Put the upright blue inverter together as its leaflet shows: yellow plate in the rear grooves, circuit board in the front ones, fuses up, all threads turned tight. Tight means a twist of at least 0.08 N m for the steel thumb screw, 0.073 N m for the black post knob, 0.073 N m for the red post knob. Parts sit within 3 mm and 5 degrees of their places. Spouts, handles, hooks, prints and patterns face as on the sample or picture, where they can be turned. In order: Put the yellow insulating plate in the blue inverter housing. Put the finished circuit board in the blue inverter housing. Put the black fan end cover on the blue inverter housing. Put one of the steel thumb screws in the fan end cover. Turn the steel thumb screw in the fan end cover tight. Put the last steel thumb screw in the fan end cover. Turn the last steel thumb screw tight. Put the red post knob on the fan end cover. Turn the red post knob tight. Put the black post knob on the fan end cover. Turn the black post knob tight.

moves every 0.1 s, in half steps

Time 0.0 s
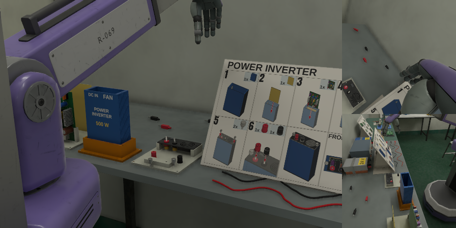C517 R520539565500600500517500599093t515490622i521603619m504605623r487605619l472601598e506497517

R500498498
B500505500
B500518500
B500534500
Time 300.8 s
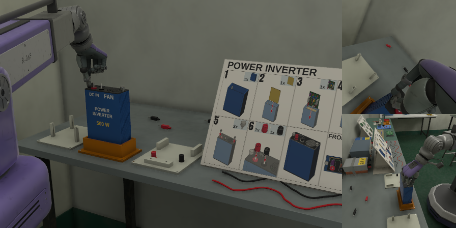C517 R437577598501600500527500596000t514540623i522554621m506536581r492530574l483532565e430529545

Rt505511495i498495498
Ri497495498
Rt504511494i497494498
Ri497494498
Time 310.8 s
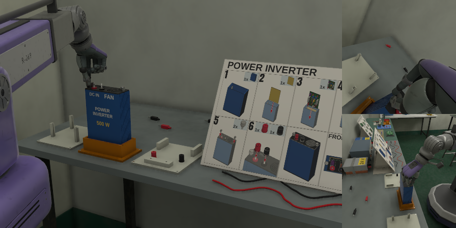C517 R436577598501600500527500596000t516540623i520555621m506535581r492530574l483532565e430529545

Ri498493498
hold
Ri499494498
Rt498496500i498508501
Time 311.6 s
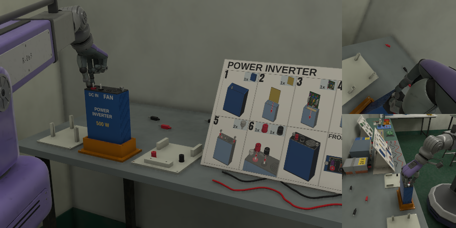C517 R437577598501600500527500596000t515535621i517566623m506535581r492530574l483532565e431529545

Rt489503500i510497500
Rt489505500i509495499
Rt493506500i504494499
Rt502509499i499491498
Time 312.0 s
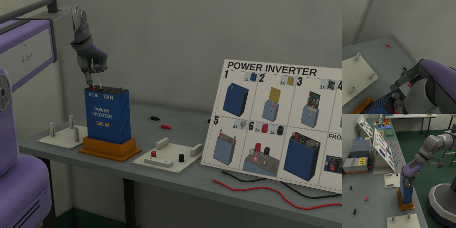C517 R437577598501600500527500596000t506539622i526560622m506536581r492530574l483532565e430529545

Rt507513497i496488497
Rt508514497i495488497
Rt509510498i496493498
Rt509511497
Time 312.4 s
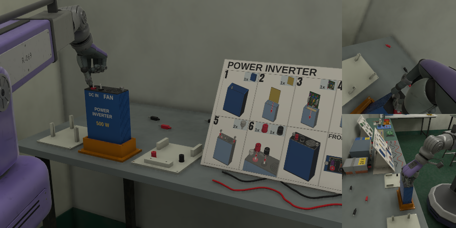C517 R437577598501600500527500596000t508539623i523556621m506536581r492530574l483532565e430529545

Rt509512496
Rt508513495i497493498
Rt508513494
Rt509514494i497492497
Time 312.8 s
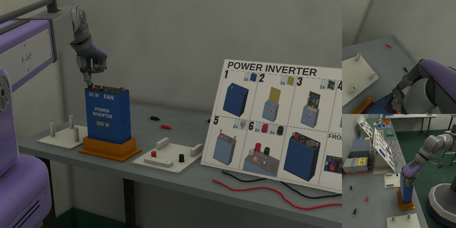C517 R436577598501600500526500596000t511538623i520556621m506535581r492530574l483532565e430529545

Ri498492497
Rt508515494
hold
Rt498504497i499498499
Rt497496500i498506502
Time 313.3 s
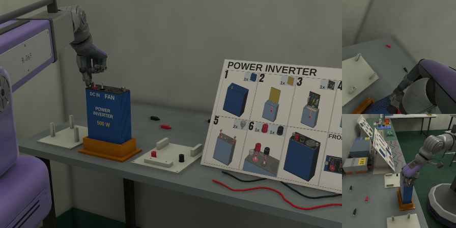C517 R437577598501600500527500596000t519543621i517555621m506535581r492530574l483532565e430529545

Rt498491501i498511502
Rt498492501
hold
Rt498498500
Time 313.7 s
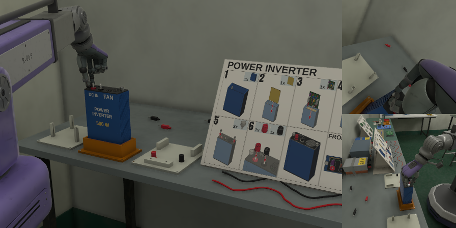C517 R437577598501600500527500596000t517535622i515565623m506535581r492530574l483532565e431529545

hold
Rt501500500
Rt500499500i500499500m500501503r500501502l500500503
Rt499497501i500498500m500502506r499501504l499501505
Rr499501503l499501505
Rt499503500i500497499
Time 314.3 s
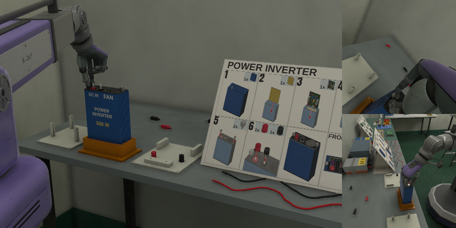C517 R437577598501600500527500596003t515532622i515564622m506536586r491531578l482533569e430529545

Rt500505500i501495499m500500501l500500502
Rt500505500i500499500
Rt500504500i499506501
Rt500505500
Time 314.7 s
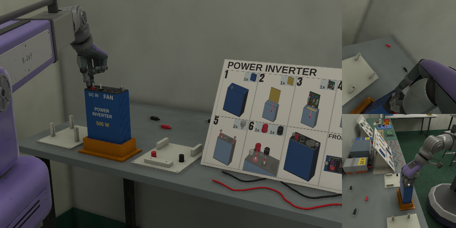C517 R437577598501600500527500596000t515537622i515564622m506536587r491531578l482532570e430529545

Rt500503499i500499500
Rt501507497i501492499m500499498r500500497l501500498
Rt501511495i502488498m500498496r500499496l502499496
Rt501511495i501490498m500498496r500499496
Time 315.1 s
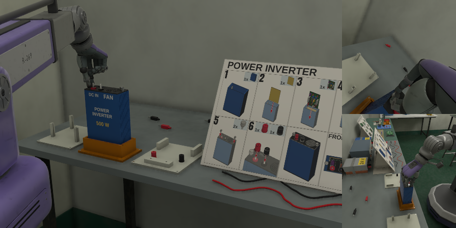C517 R437577598501600500527500596000t515539622i516562622m506535585r491531576l482532567e430529545

Rt501514495i501489497m500498496r500499496l502499496
Rm500498496r500499496l501499496
Rm500498496r500499496l501499496
Rm500498496r500499496l501500496
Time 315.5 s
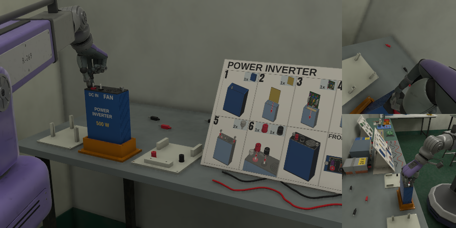C517 R437577598501600500527500596000t515539622i516562622m506534582r492529572l483530562e430529545

Rm500499496r500499496l501500496
Rm501499496r500499496
Rm501499496r500499496l500500497
Rm500499496r500500496
hold
Rm500499496r500500497
Rt502513495m500499496r500500497
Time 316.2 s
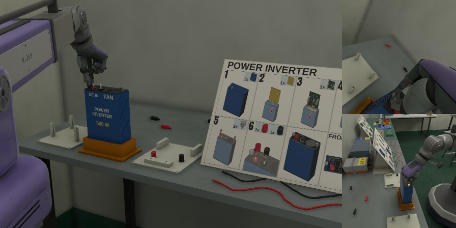C517 R437577598501600500527500596000t515539622i516562622m507533576r492528566l483531557e430529545

hold
Rm500500496
hold
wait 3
Rt501506497i501494498m500500502r500500502l500500502
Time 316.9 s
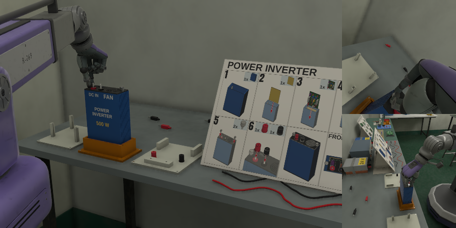C517 R437577598501600500527500596000t515539622i516562622m507533571r492528565l483531556e430529545

Rt500496500i500504500m500501504r500500503l500500503
Rt498496500i501505500m500501504r500501504l500500504
Rt495498500i505503500m500501504r500501504
Rt491501500i509499500m500501503l500500503
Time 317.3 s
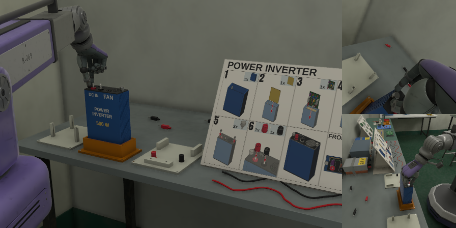C517 R437577598501600500527500596000t512536622i519566622m507534576r492529570l483531560e430529545

Rt490504500i510495500m500501503r500500503
Rt492505500i506494500l500501502
Rt497507499i500493499m500500502
Rt503511498i496489498r500501501l500500502
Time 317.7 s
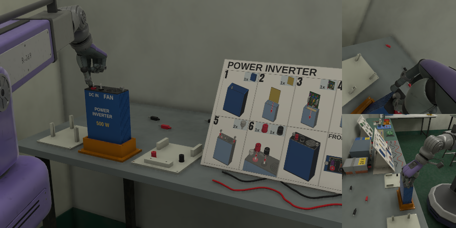C517 R437577598501600500527500596000t508539623i526558622m507536578r492529572l483531563e430529545

Rt507514496i495488497m500499502r500501501l500500501
Rt508511497i497494498r500501501l500500501
Ri497495498
Ri497495498m500499502r500500501
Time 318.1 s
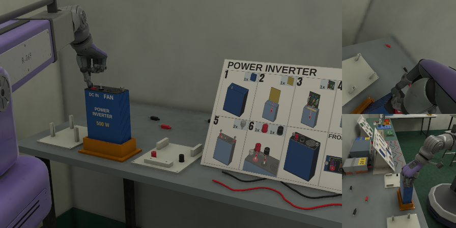C517 R437577598501600500527500596000t512539623i523556621m507536578r492530574l483531564e430529545

Rt506512495i497494498
Rt506513494i497493497l500500501
Rt507513494i497493497
Ri498493497m499500502
